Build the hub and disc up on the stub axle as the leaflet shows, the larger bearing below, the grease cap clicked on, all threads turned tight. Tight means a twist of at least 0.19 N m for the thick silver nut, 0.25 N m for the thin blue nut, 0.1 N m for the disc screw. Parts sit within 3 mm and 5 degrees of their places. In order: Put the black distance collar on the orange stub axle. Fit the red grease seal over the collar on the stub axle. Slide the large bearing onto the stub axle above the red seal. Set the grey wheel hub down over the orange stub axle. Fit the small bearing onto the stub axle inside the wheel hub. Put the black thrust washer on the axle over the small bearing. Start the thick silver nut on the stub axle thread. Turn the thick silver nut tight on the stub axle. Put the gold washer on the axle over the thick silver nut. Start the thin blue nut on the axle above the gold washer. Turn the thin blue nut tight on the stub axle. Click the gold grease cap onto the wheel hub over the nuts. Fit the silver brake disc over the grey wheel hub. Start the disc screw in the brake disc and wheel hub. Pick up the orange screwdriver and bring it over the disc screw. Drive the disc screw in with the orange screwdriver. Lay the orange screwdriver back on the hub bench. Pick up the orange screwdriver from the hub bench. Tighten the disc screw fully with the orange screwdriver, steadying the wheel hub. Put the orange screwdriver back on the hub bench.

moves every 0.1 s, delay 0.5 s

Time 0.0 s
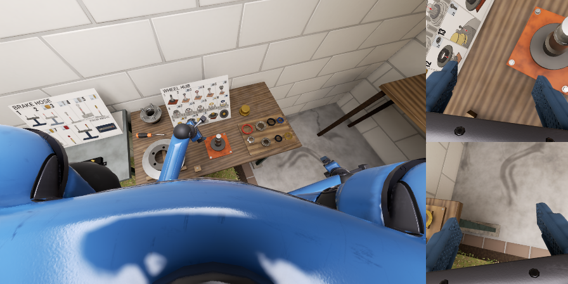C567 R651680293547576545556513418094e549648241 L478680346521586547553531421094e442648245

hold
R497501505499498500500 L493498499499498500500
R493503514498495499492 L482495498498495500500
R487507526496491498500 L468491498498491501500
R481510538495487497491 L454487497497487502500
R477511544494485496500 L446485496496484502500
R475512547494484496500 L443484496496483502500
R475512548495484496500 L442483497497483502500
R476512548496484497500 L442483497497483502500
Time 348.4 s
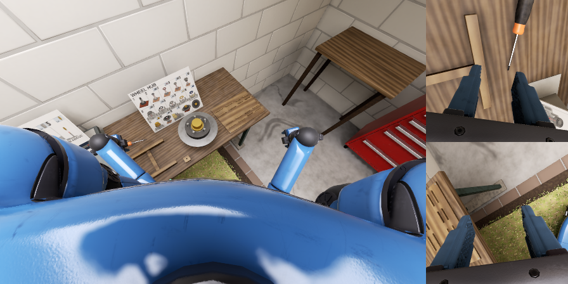C567 R594668326519590538521534408060e550648239 L373687326484594530472466590040e440648256

done
